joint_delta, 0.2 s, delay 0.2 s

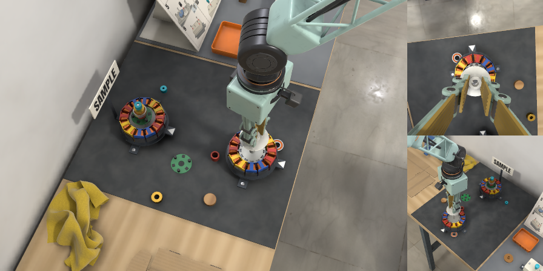R joints -11 43 97 0 41 -154, 830 154 151, 0 0 -100, 26 97 0, 26. Torso joints 165. Camera 731 649 1131, 19 -41 -89, -94 -33 -5

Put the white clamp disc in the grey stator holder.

R500509504501486500491
